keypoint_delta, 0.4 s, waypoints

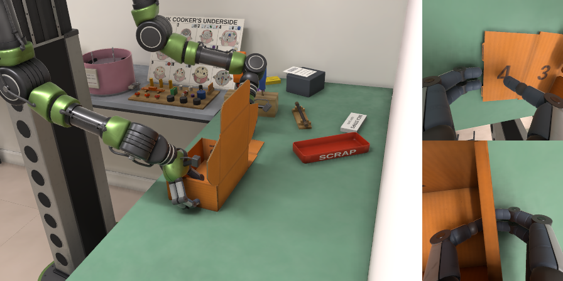R -72 686 913, 41 88 -23, -45 -2 -89, 4, tips 0 -11 128, 12 10 130, -12 10 131. L 72 683 1251, -7 98 -18, -43 -19 -88, 34, tips 0 26 130, 12 -25 131, -12 -25 131. Base. Camera 696, -2 48 88, 100 5 0

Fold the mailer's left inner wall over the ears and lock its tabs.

R497512501504496495508497503t500506497i500492496m500493496 L500511492501500503497499495t500500500i500500500m500500500 B500500500
